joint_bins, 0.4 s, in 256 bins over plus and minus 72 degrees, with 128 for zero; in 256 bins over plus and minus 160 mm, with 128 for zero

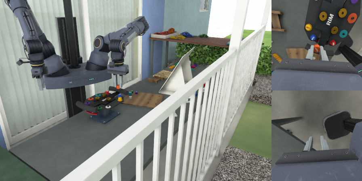R joints -13 12 -22 130 -25 38 118, 321 -261 159, 0 0 -100, -96 28 0, 27. L joints 23 54 55 93 -64 76 4, 496 128 159, 0 0 -100, -76 -65 0, 20. Torso joints 537. Base. Camera 1524 -305 597, -81 43 -39, 47 88 0

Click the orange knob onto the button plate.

128 128 128 128 128 128 128 62 104 139 126 119 127 132 145 0 128 128 128 128
